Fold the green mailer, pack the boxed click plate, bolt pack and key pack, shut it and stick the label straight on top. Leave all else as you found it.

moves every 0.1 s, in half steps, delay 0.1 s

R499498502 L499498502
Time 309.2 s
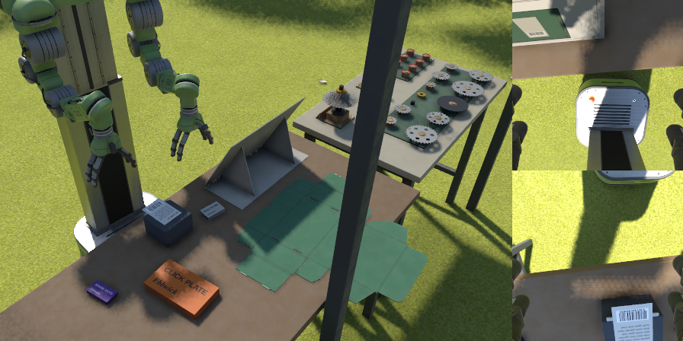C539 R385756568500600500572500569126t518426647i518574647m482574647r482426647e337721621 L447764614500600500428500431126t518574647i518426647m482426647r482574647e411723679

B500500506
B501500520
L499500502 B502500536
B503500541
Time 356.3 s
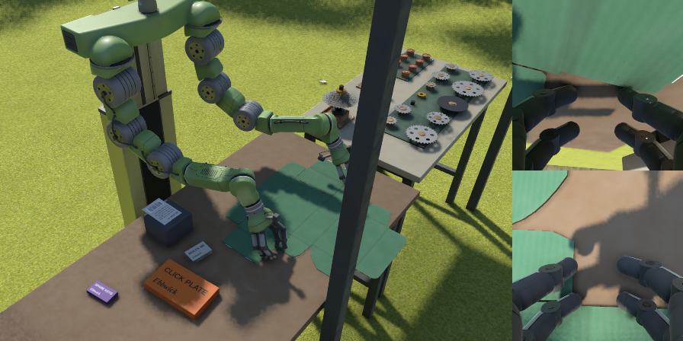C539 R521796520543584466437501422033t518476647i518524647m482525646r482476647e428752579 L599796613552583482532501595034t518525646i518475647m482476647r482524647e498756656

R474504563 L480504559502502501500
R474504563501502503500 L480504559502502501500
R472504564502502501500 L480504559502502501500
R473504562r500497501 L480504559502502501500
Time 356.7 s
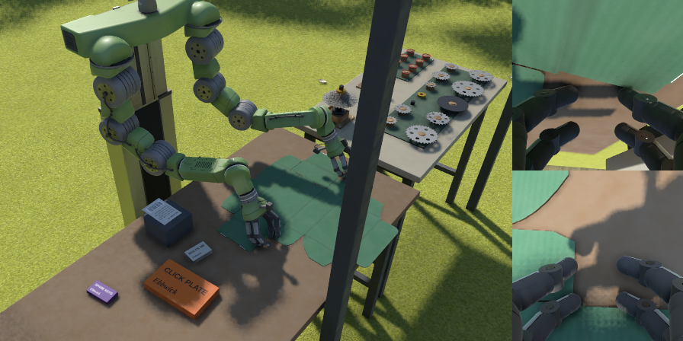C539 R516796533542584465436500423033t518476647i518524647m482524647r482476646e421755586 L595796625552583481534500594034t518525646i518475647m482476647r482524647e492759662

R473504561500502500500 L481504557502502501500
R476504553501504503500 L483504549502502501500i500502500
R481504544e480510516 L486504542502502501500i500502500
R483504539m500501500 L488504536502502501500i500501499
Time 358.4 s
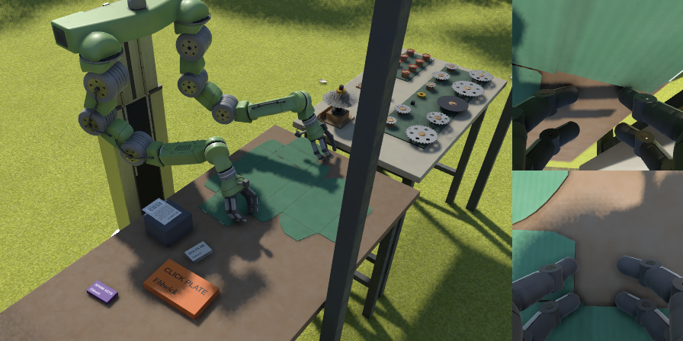C539 R493796564542584465434501424033t518476647i518524647m482524647r482475647e391758611 L574796655552583481535500593034t518525647i518476646m482476647r482524647e466763685

B438501500
Rr500501500 L501504498 B444500500
B452500500
B464500500
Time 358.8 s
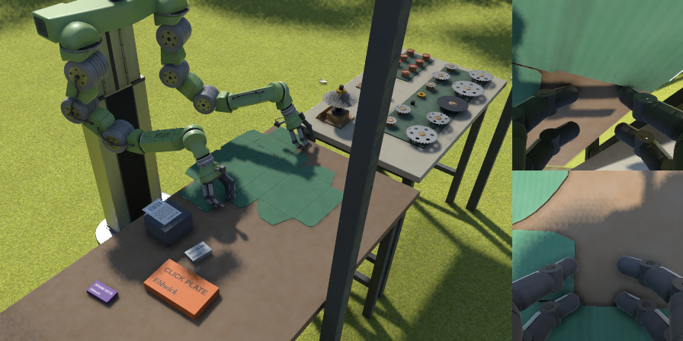C539 R476796579542584465435501424033t518476647i518524647m482524647r482475647e377758623 L557796670552583481536500593034t519525647i518475647m482476647r482524647e452763698

B478500500
hold
Lt499500500
hold
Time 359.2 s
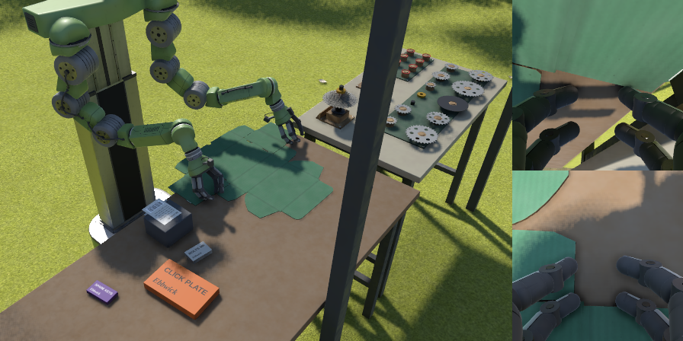C539 R467796586542584465435501424033t518476647i518524647m482524647r482476647e369758630 L549796677552583481536500593034t519525647i518476647m482476647r482524647e444763704

hold
hold
Li500498501
Rm500501501r500498500
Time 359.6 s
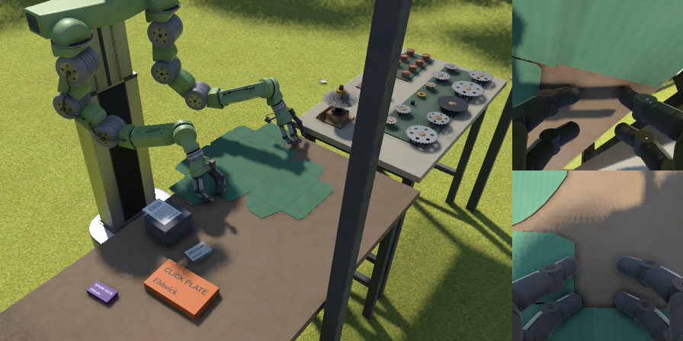C539 R468796585542584465435501424033t518476647i518524647m482524646r482476647e370758630 L550796676551584481536500593032t518525647i518477646m482476647r482524647e444763704

Li500498501
Li500497501
Rm500502501
R498498499 L498498499500500500500
R499484491 L492480493
R499464477 L480456483i500497501
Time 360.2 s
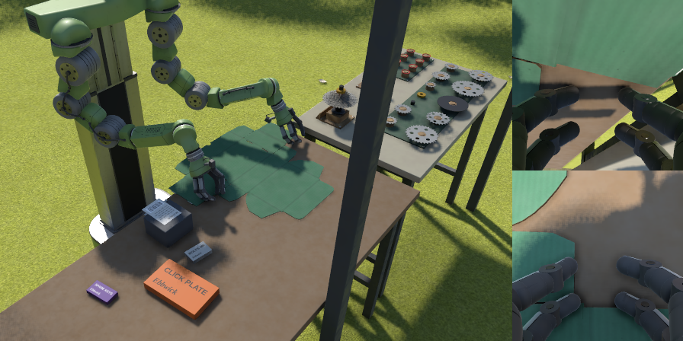C539 R468796585541584465435500424033t518476647i518524647m482524647r482475646e370758630 L550796676551584481535500594034t518525647i518476647m482476647r482524647e444762704

R508456465507502492500m500501500r500501500 L453454471508498503500i500499500
R518464460520504479500m500500499r500501500 L420470462518498508500i500501500
R531478460532508469500 L395492456528500512500
R539484458539512460500 L383500454533500513500
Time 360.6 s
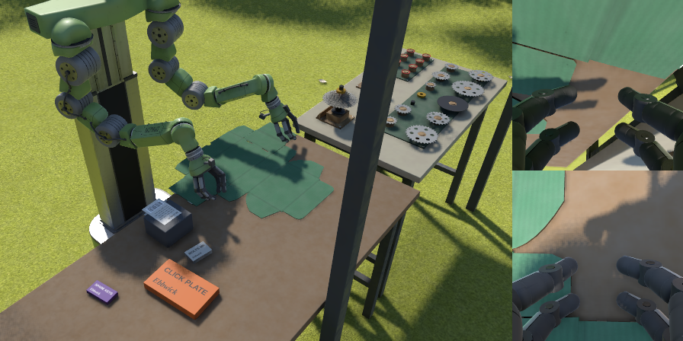C539 R470789580546583469434509425033t518476647i518524647m482525647r482475646e372756627 L541789671549586486535496594035t518525647i518474647m482476647r482524647e441761703

R543492460541512459500 L379506453535500516500
R544494462542512457500 L378508455533500515500
R544498470543512455500 L377508458528504516500
R542504481543512455500 L377508465518508517500
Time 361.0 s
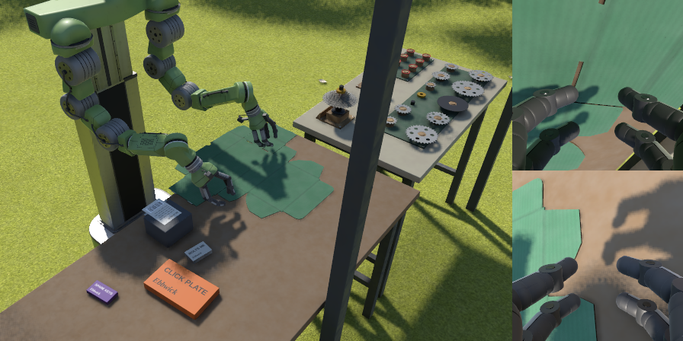C539 R480787572566574488436547439033t518476647i518524647m482525646r482476646e375756621 L516790662541591506536477591034t518525647i518475647m482476647r482524647e431760700

R542510487543512455500 L376506475504514518500
R544512489542512457500 L372506484489520520500
R537510489536512462500 L370506490480524521500
R530508493530510468500 L372508491478526522500
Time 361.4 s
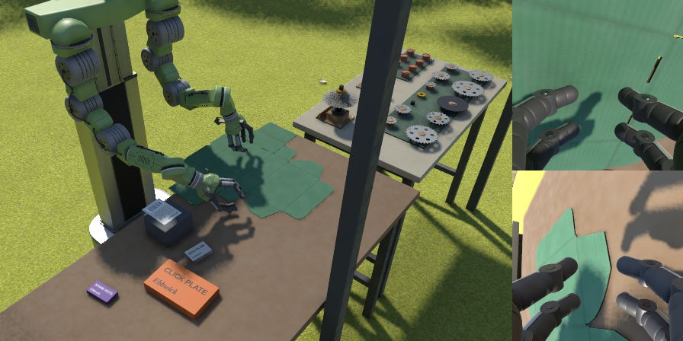C539 R490788568585552501451579463033t518476647i518524647m482525646r482476646e376758616 L491792656532594507547478585034t518525647i518475647m482476647r482524647e421759705

R518506496520506479500e504506495 L381510491480524521500e452500560
L393510491483522520500
L426518494487514513500
R499500502 L467526497
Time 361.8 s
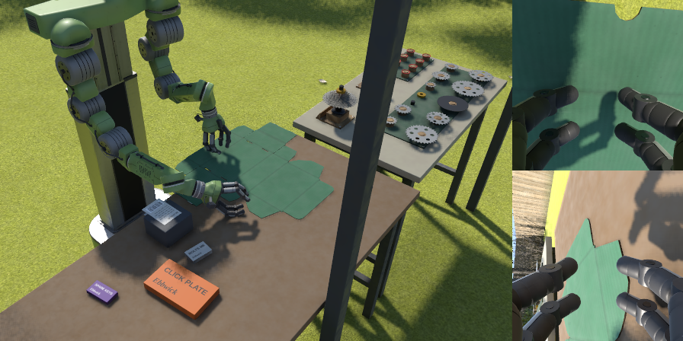C539 R494789567592538503463590478033t518476647i518524647m482525646r482476646e377760614 L466793654520598490562496578034t518525647i518475647m482476647r482524647e410758718

L492532499499502504500
L498532499
R503500503501500498500 L499526502
R510498508501498498500 L499516502
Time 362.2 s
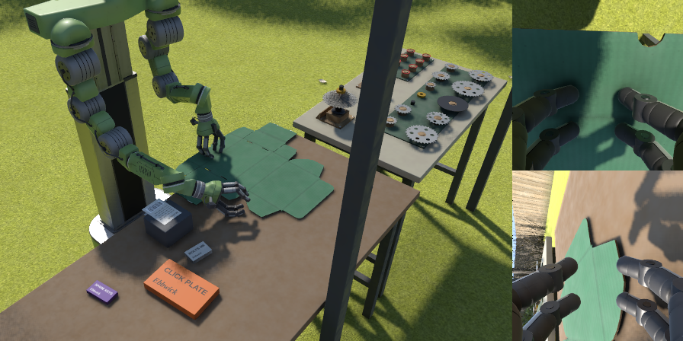C539 R494789567592538503463590478033t518476647i518524647m482525646r482476646e377760614 L462799653516598487565500576034t518525647i518476647m482476647r482524647e409760721

R523498514501494498500
R538496519501490496500 L497504501
R547498524502488494500
R549498525500488494500
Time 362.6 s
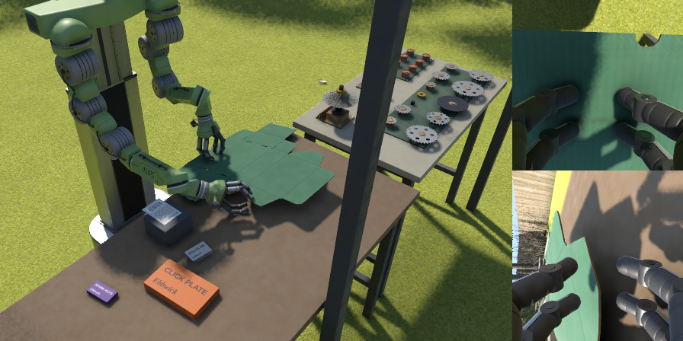C539 R500789570593536508466591477033t518476647i518524647m482525646r482476646e383758612 L462801653516598486565500576034t518525647i518475647m482476647r482525647e408760721

R547498524499488496500
R543494523499488496500
R529486520495484490500
R509476518489480484500
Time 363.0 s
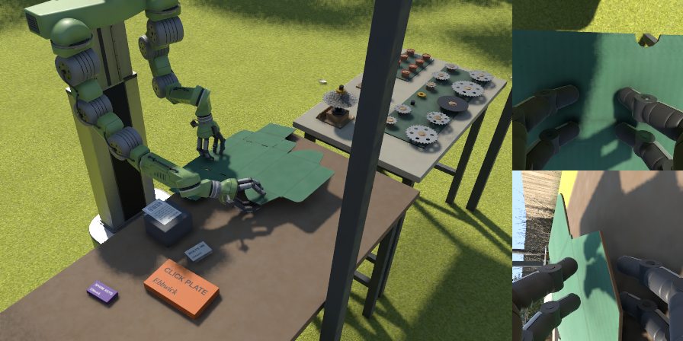C539 R509788574593533515471592475033t518476647i518524647m482525646r482476646e389756609 L462801653516598486565500576034t518525647i518475647m482476647r482525647e408760721

R496478511490484486500
R494488504494492492500
hold
R500498500
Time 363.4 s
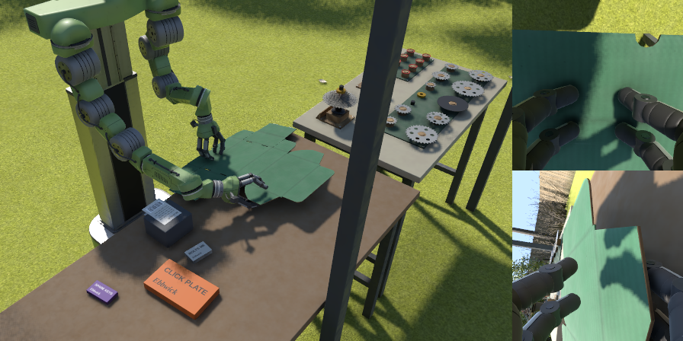C539 R510785577594526523482593467033t518476647i518525647m482525646r482476646e390756608 L462801653516598486565500576034t518525647i518475647m482476647r482525647e408760722

hold
L499490504497496497500
L499474504491492490500m500499500
L499462504488488485500
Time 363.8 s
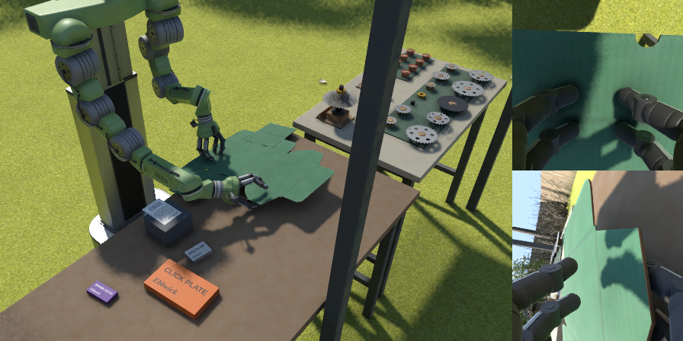C539 R510785577594526523483593467033t518476647i518525647m482525646r482476646e390756607 L462800653517598486564500577034t518525647i518475647m482476647r482525647e408760722

Ri500499500 L499458504487486481500
L518470502486480472500
L547484499481474462500m500501500
L566494497477468454500
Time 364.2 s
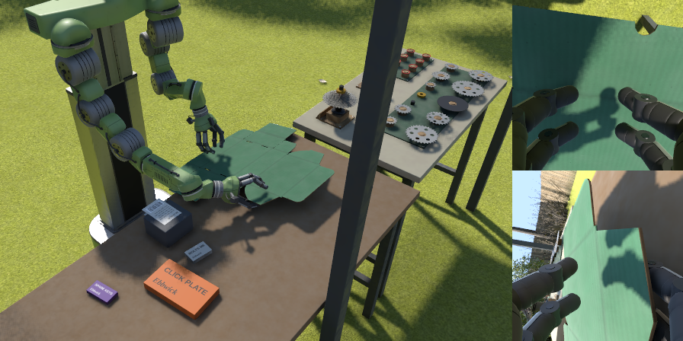C539 R510785577594526523483593467034t518476647i518525647m482525646r482476646e390756608 L464793654532593480555499583034t518525647i518475647m482475647r482525647e405760728

L571496497479466451500
L571498495479466449500
Ri500498499 L571498495479468449500
L554506495482476460500
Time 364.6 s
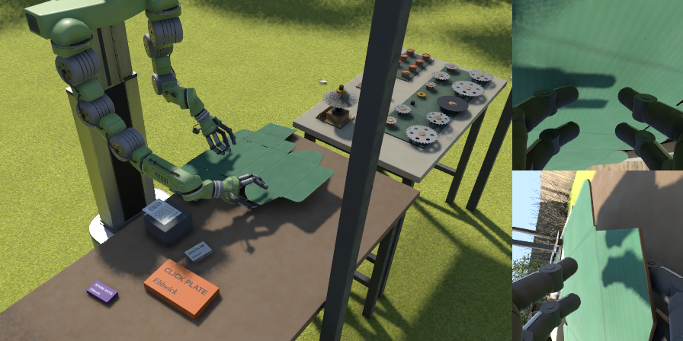C539 R510785577594526523482593467034t518476647i518525647m482525646r482476646e390756607 L479792653565573479534497594034t518525647i518475647m482476647r482525647e405764733

L530520498489486475500
R497496503499496497500 L511526499496492488500
R495494509497492495500i500499500 L502526501
R493490515492484491500 L499522502
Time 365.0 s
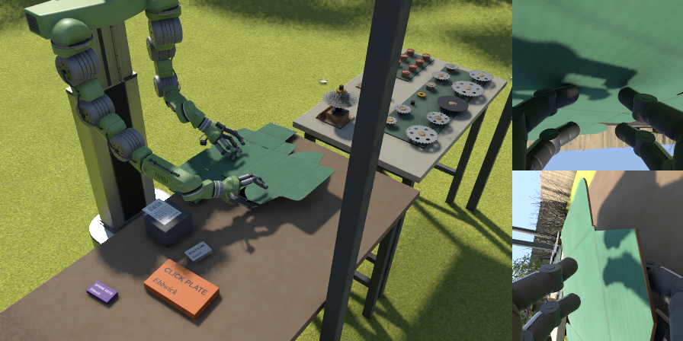C539 R510785577594526524483593466033t518476647i518525646m482525646r482476646e390756607 L487794652580557482522500598033t518525647i518476647m482476647r482525647e406766733

R493484521487474487500m500499500 Li500499500
R491480527484470484500m500497500
R488482530483470482500 Lt501499500i500498501
R481484532481470481500m500496500 Li500497502
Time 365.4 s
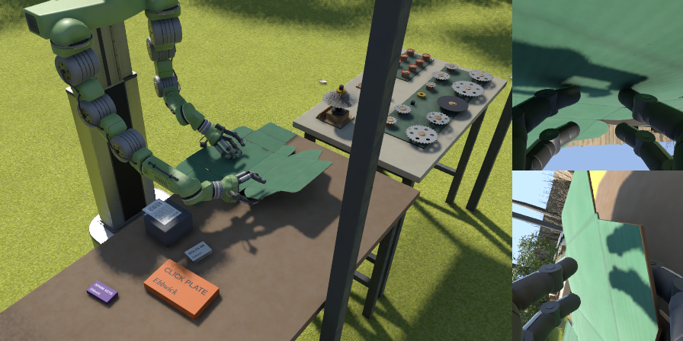C539 R508782582590520538499590456034t518476647i518525647m482527647r482476646e392755604 L488795651581556482521501598032t518525647i518477645m482476647r482525647e406767733

R476482532479472480500i500497500m500496499
R474482533479474480500m500496499
R474482533477474480500m500495499 Li500496502
R474484533477474480500i500496499
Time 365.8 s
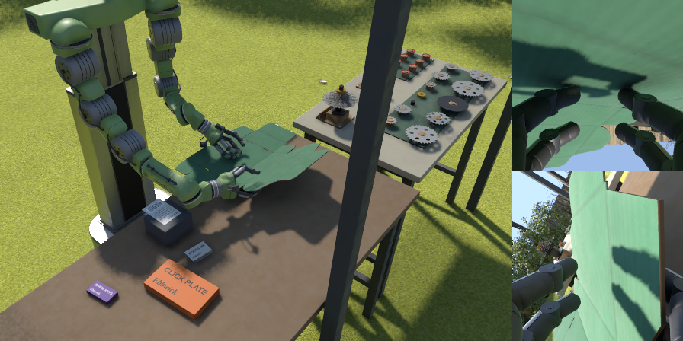C539 R504779588585515551518583446034t518476647i518526647m482526647r482476646e392756603 L488795651581556482521501598032t518525647i518477646m482476647r482525647e406767733

R474484533479474480500m500495499 Li500495502
R472488533477478480500
R468494531474482478500
R466500533474484478500m500495498 L498512506501500503500
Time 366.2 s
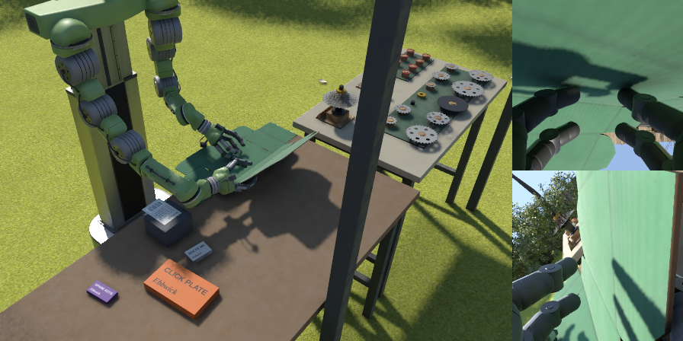C539 R499776594577512563539568439033t518476647i518524647m482526647r482476646e391756603 L488795651581556482521500598032t518524647i518477646m482476647r482525647e406767733

R466500531474484478500 Li500495503
R466500531472484478500m500495499 L501512504i500494503
R464500530472484478500
R465502528472486476500 Lt501500500
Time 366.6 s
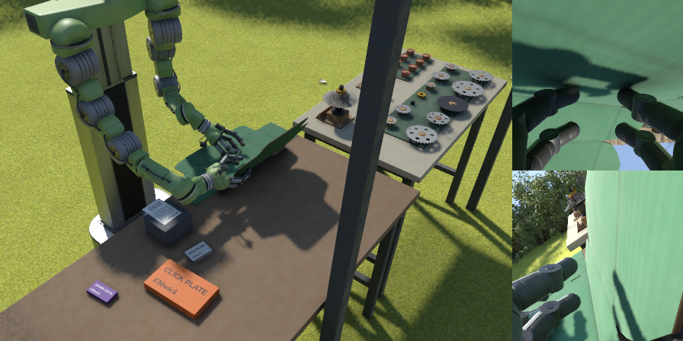C539 R491776601571514569557545431033t518476647i518524647m482524646r482476646e386760607 L487795652580557482521501598033t518524647i518476647m482476647r482525647e406767733

R468502527472488476500
R470502528472490476500m500497499 Li500496501
R470502526473492474500
R471504524473494474500
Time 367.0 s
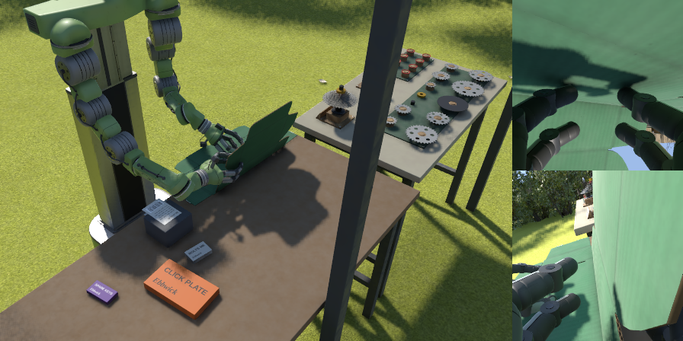C539 R485776606569516571567523430033t518476647i518524647m482524647r482476646e382763611 L487795652580557482521501598034t519524647i518475647m482476647r482525647e406767733

R473502525473494474500 Lt501500500
R473504523473494474500 Li500497501
R473506523473494474500
R473510523473492474500m500498499 Li500497500
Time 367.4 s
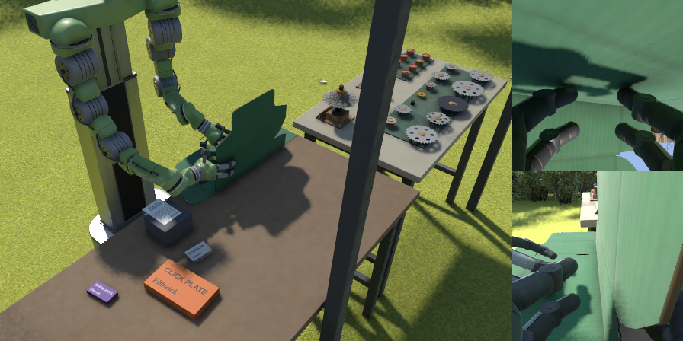C539 R479777611569517570572495431033t518476647i518524647m482524646r482476646e376766616 L487795652580557482521501598034t519524646i518474647m482476647r482525647e406767733

R473512523472492476500
R474514521472492476500m500498500 Li500498500
R474514521472492476500 Lt501501500
R475514519470492475500m500498500
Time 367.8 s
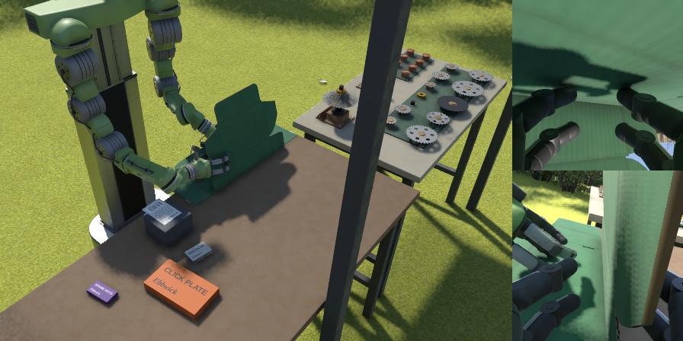C539 R474779615569519570572469438033t518476647i518524647m482524646r482476646e371769620 L488795652581557482521501598034t519524646i518474647m482476647r482525647e406767733

R475518517470492477500 Li500499501
R478520516470490477500i500498499 Lt501501501i500499501
R478522516472490478500
R481522513475490481500 Li500500501
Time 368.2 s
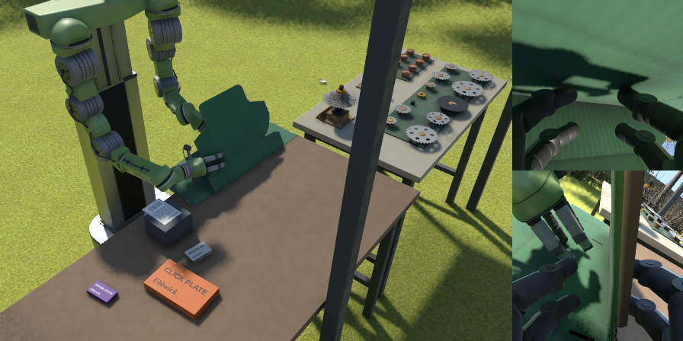C539 R469783619568522570568445451033t518476647i518524647m482524647r482476646e366771624 L488795652581557482521501598034t519524646i518474647m482476647r482525647e406767733

R484518509479492487500
R492510506486494491500i500498500
Lt500502501
hold
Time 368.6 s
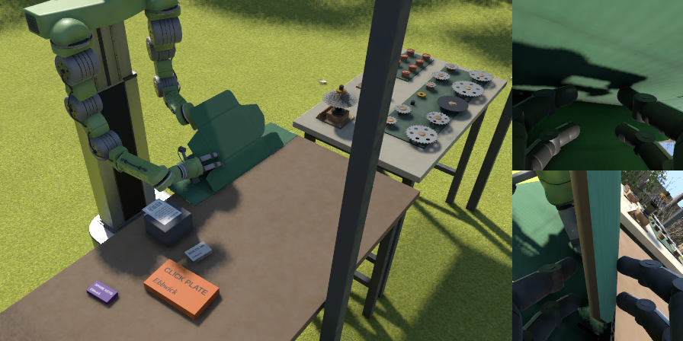C539 R465786621567525570563431465033t518476647i518524646m482524647r482476646e364772626 L487795652581557482521501598034t519524646i518475647m482476647r482525647e406767733

Rm500498499
Li500501500
R506494496508504507500i500499500
R514484490520506517500
R522478486528508522500m500499500
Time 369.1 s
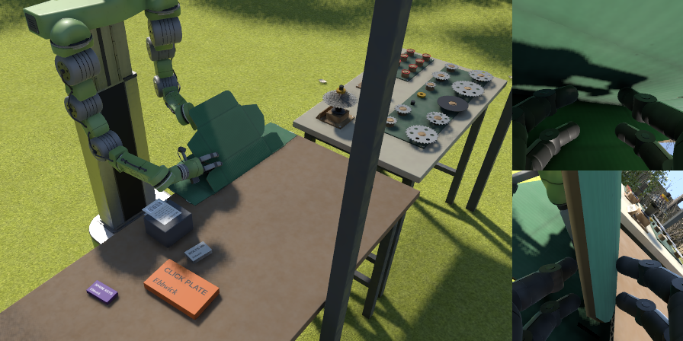C539 R466786621567525570564432463032t518476647i518524646m482524646r482476646e364772625 L487795652580557482521501598034t518525647i518475647m482476647r482525647e406767733

R524476485530510523500
R522478484530510523500
R522480484530508525500 Lt501501500i500500499
R525484483530508525500i500500499
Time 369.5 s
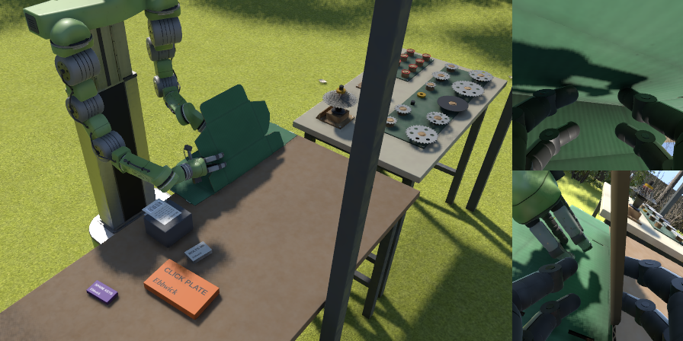C539 R471781617567521571571455445032t518476647i518524647m482524646r482476646e370769621 L487795652580557482521501598034t518525647i518475647m482476647r482525647e406767733

R527486482528508524500i500501500
R525488481527508526500m500500501 Li500501500
R525488481527508526500m500501500 Lt501501501
R525490481527508526500 Li500502500
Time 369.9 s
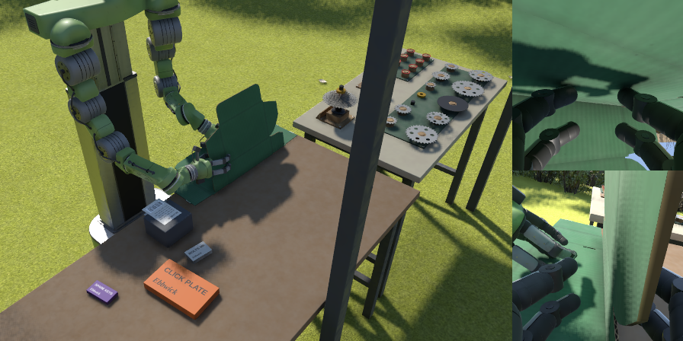C539 R476778613568519571574481435033t518476647i518525646m482524647r482476646e375767617 L488795652581557482521501598034t518524646i518475646m482476647r482525647e406767733

R528492480527508526500i500499500
R528496480526508528500 Li500502500
R526500479525510527500
R526502479525510527500
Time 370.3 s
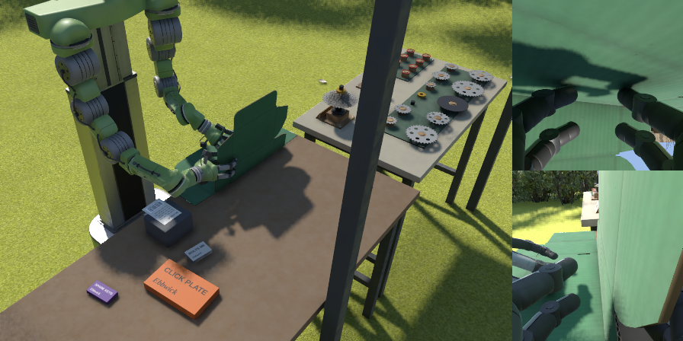C539 R481777609568517571572505430033t518476647i518525647m482524646r482476646e379765613 L488795652581557482521501598034t518524647i518475646m482476647r482525647e406767733

R526504479524510529500
R526504479524510529500 Li500503501
R526504479525510527500
R528504480525510527500
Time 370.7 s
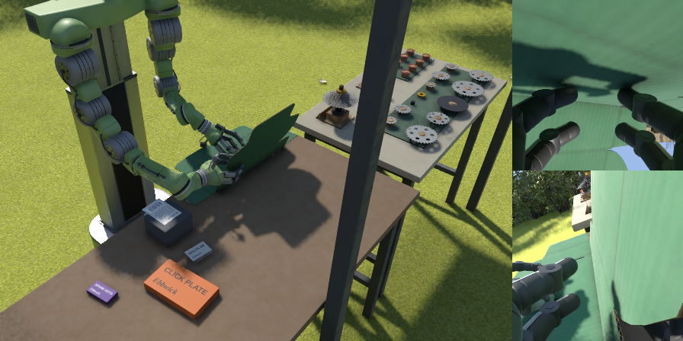C539 R486777605569519570563532429033t518476647i518524647m482524646r482476646e384761610 L488795652581557482521501598034t518525647i518475647m482476647r482525647e406767733

R528504480524510529500 Li500502500
R520502486516508520500
hold
R502500501501502503500
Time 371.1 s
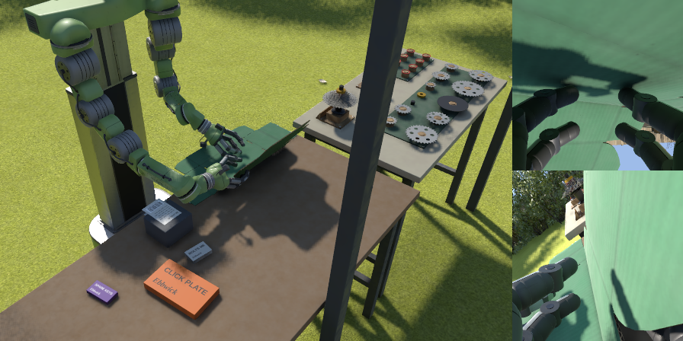C539 R491778601570520569551554433033t518476647i518524647m482525646r482476646e388758606 L487795651580557482521501598034t518525647i518476647m482476647r482525647e406767733

hold
Lt501500500
R500498500
Li500502499
hold
R503500499
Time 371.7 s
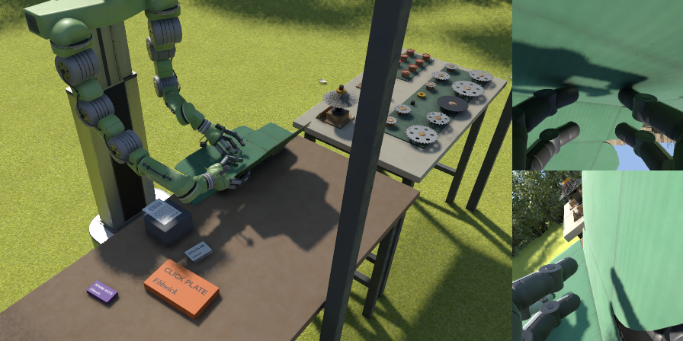C539 R492778600570520568550555433033t518476647i518524647m482525646r482476646e388758606 L487795652580557482521501598034t518525647i518475647m482476647r482525647e406767733

Lt501500500
hold
R499500502
Li500503500
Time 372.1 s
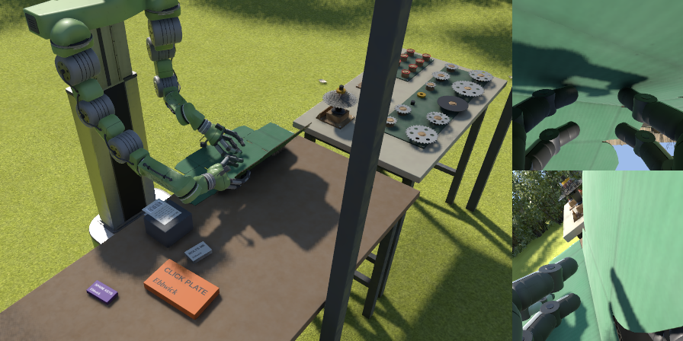C539 R492778600570520568550555433033t518476647i518524647m482525646r482476646e389757605 L488795652580557482521501598034t518525646i518475646m482476647r482525647e406767733

R494498494496498501500 L501508504503500505500t501503501i500499500m500497500r500502500
R477494473489496509500 L503494505506500515500
R464492456480494514500 L506480502507502523500t501505501i500497500m500496500r500504500
R459490452473496516500e492492485 L509476492507504523500t501506500i500496500m500496500r500504500
R462490457470500515500 L510484484508508520500t500503499
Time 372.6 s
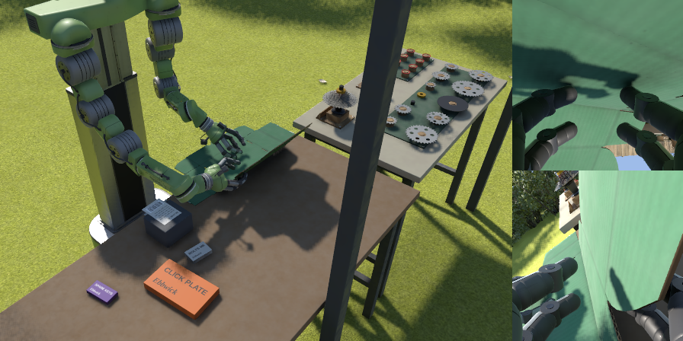C539 R488778595567529568549552430033t518476647i518524647m482525646r482476646e388756603 L488794652575564484521500598038t519527647i518474646m482473647r482527647e406766730

R468490464467502516500 L513494481509510518500t499504499i500495500m500495500r500505500
R473490468465504516500 L515498480508510515500t499502500m500497500r500503500
R476492471465506516500 L515500480508510515500t499505500i500494500m500495500r500505500
R474494478464506513500i500501500r500499500 L516500478508510515500t500503500i500496500
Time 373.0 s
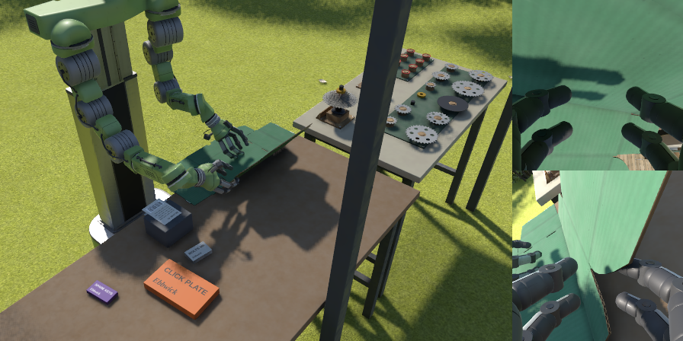C539 R481777586563554556541538417033t518476647i518524647m482525646r482476646e386755603 L491792647564575483529497596049t519533647i518468646m482468647r482532647e411767719

R468496500461502510500 L516500478509510516500t500505500i500494500m500494500r500506500
R462500531454498505500t500498500i500502500m500502500r500498500 L515500480509510516500t500503500i500497500m500496500r500504500
R452504573447492501500 L513498479508510515500t500505500i500494500m500494500r500506500
R444506603442488497500t500497500i500503500m500503500r500497500 L515498480508510515500t500503500i500497500m500497500r500503500
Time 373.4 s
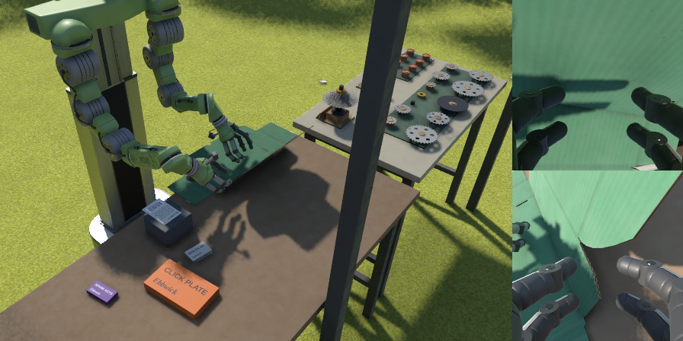C539 R475777585561569539538518409034t518475647i518525647m482525646r482475646e382757609 L494793643555582484535495594058t518537647i518463646m482463647r482537647e415766712

R439508617440486497500i500502500r500498500 L515498480508510515500t500506500i500494500m500494500r500506500
R439508619441482495500t500497500i500503500m500503500r500497500 L514500484508510515500t500503500i500497500m500497500r500503500
R441510619443478493500t500498500m500502500 L513502492507512517500t500506500i500493500m500493500r500507500
R441510619446474492500t500498500i500503500m500503500r500497500 L513502500507512517500t500503500i500496500m500497500r500503500
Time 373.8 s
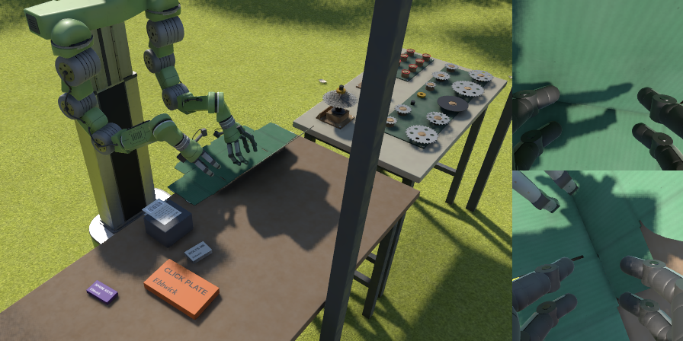C539 R463779607560579512546478414040t518472647i518528647m482528646r482472647e365766629 L497793639545588485542494590069t518543647i518458646m482458647r482542647e422764704

R441510619446474492500i500502500m500502500r500498500 L510502508508512515500t500506500i500493500m500493500r500507500
R441512619446474492500t500497500i500503500m500503500r500497500 L509502510508510515500t500503500i500497500m500497500r500503500
R443516618446472490500r500498500 L509502511508510515500t500506500i500494500m500493500r500507500
R444522614449470489500t500497500i500503500m500503500r500497500 L509500510508510515500t500503500i500497500m500497500r500503500
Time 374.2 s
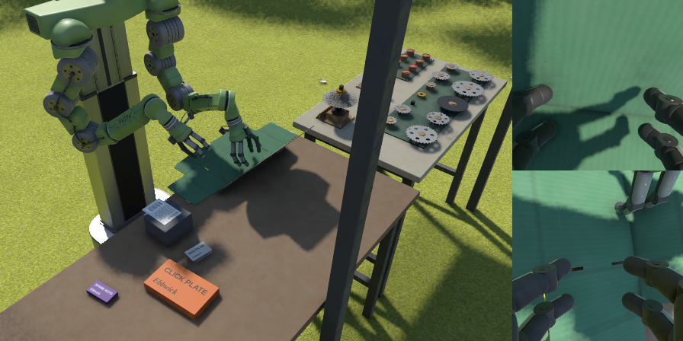C539 R451781631564576492557445439045t518470647i518531647m482531646r482469647e343769635 L499794640533593487550495586080t518548647i518452647m482452647r482548647e427762700

R445530612448470486500t500498500 L509502510508512515500t500506500i500494500m500494500r500506500
R452530600454472487500t500498500i500502500m500502500r500498500 L509502510507512517500t500502500i500497500m500497500r500502500
R467522571468478489500 L511502512507510517500t500506500i500493500m500493500r500507500
R483512539483488494500r500499500 L511504512508510515500t500502500i500498500m500498500r500502500
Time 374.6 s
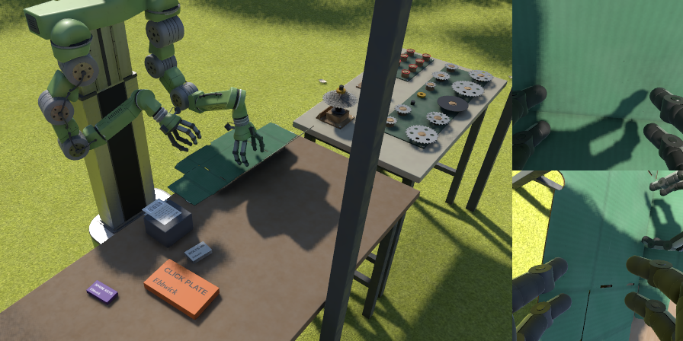C539 R441786653574565480560424475050t518467647i518533647m482533646r482467647e335769623 L501794642521597489558497582091t518553647i518447647m482447647r482553647e433759696

Ri500501500m500501500 L511502510506512515500t500507500i500493500m500494500r500507500
R498500506 L508506509506510513500i500495500
L504514506504506508500t500504500
L499524502
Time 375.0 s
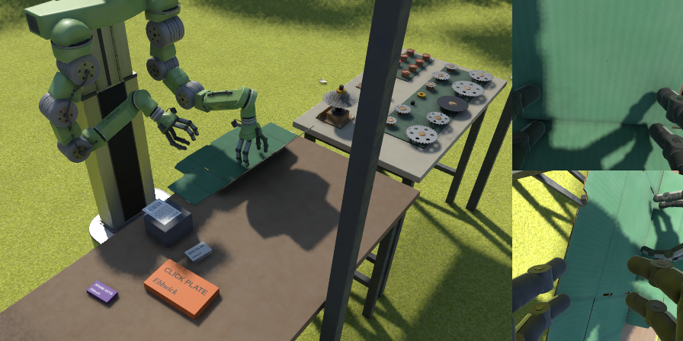C539 R439787658576561479559421484052t518466647i518534647m482534646r482466646e336769620 L503795644510599493564499577103t518560647i518441647m482441647r482559647e438756694

L499530504
L497530501500500500500r500500499
L497530501
Li500501501
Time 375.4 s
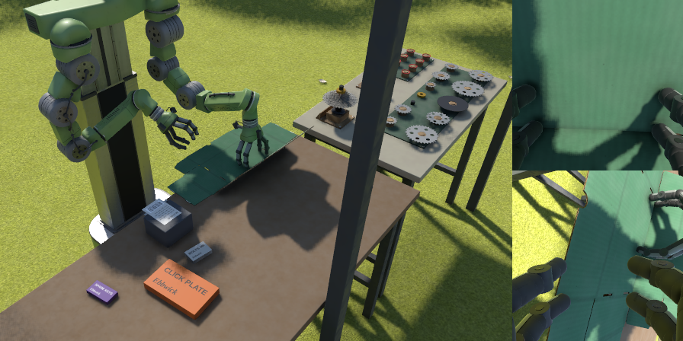C539 R438787658576561479559421484052t518466647i518534647m482534646r482466646e336769621 L503798644509599492565500576106t519561646i518439646m482440647r482560647e439756693

hold
hold
R503500499
Li500501502
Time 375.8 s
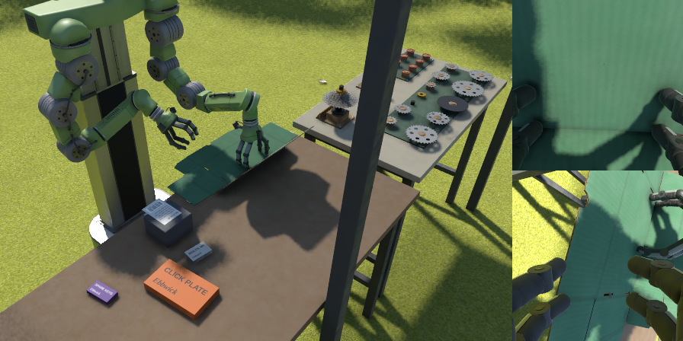C539 R438787658576561479559421484052t518466647i518534647m482534646r482466646e336769621 L503798644508599493565500576106t519561646i518439646m482440647r482560646e440756693

R505502497499500502500
R505504497
Li500502502
hold
Lt499499501
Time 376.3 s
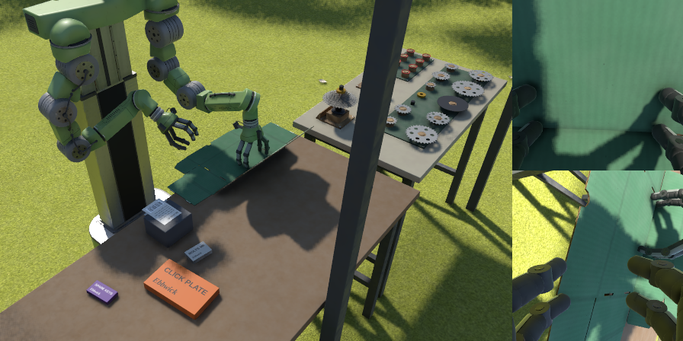C539 R438787658576561479559421484052t518466647i518534647m482534646r482466646e336769621 L503798644508599493565501576106t519561646i518439646m482440647r482560646e440756693

hold
R507520498
R510548497500502500500
R513562494500504500500
R515560492502504501500
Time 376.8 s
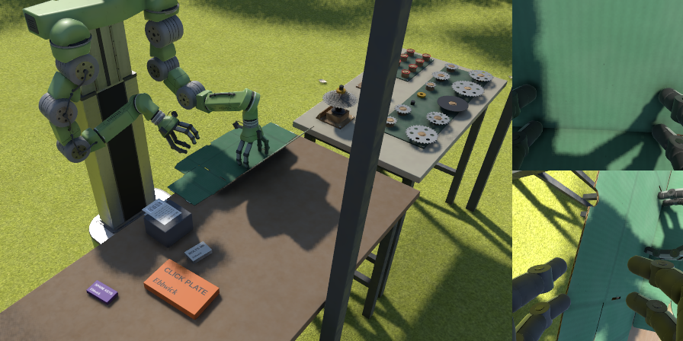C539 R440795657576561478559421483052t518466647i518534647m482534646r482466646e336770621 L503798644508599493565500576106t518561647i518439646m482440647r482560646e440756693

R528540480
R543514466
R541486465 Lt500499501i500503502
R527464475
